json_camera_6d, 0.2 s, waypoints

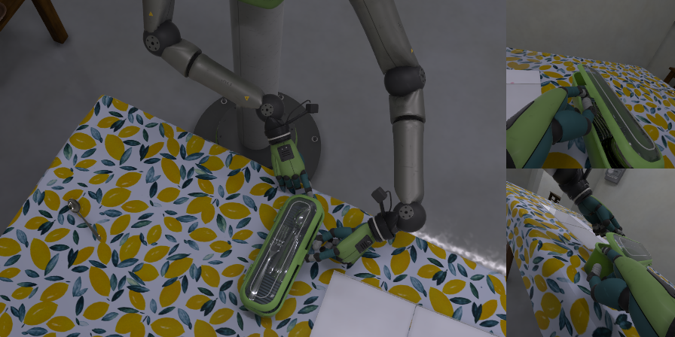R 126 47 1418, 26 68 69, 19 66 -73, 0, tips 32 82 89, 25 143 98, 6 40 64, -10 37 58, -21 37 54. L 149 167 1292, -74 -6 68, 46 -77 43, 0, tips 32 -78 94, 28 -110 121, 5 -41 64, -10 -38 59, -22 -37 54. Camera 2081, 0 -40 -92
{"right": {"position": [0.126, 0.047, 1.418], "rotation": [0.948, -0.314, -0.042, 0.187, 0.661, -0.726], "gripper": 0.000, "thumb": [0.032, 0.082, 0.089], "index": [0.025, 0.143, 0.098], "middle": [0.006, 0.040, 0.064], "ring": [-0.010, 0.037, 0.058], "little": [-0.021, 0.037, 0.054]}, "left": {"position": [0.149, 0.167, 1.292], "rotation": [-0.498, -0.630, -0.596, 0.459, -0.775, 0.435], "gripper": 0.000, "thumb": [0.032, -0.078, 0.094], "index": [0.028, -0.110, 0.121], "middle": [0.005, -0.041, 0.064], "ring": [-0.010, -0.038, 0.059], "little": [-0.022, -0.037, 0.054]}}

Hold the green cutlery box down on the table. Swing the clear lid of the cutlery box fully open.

{"right": {"position": [0.126, 0.048, 1.425], "rotation": [0.949, -0.312, -0.038, 0.194, 0.676, -0.711], "gripper": 0.000, "thumb": [0.032, 0.082, 0.090], "index": [0.025, 0.132, 0.108], "middle": [0.006, 0.040, 0.064], "ring": [-0.010, 0.037, 0.059], "little": [-0.021, 0.037, 0.054]}, "left": {"position": [0.145, 0.161, 1.283], "rotation": [-0.517, -0.640, -0.568, 0.470, -0.767, 0.437], "gripper": 0.000, "thumb": [0.032, -0.078, 0.094], "index": [0.029, -0.110, 0.121], "middle": [0.005, -0.040, 0.065], "ring": [-0.010, -0.037, 0.060], "little": [-0.022, -0.038, 0.055]}}
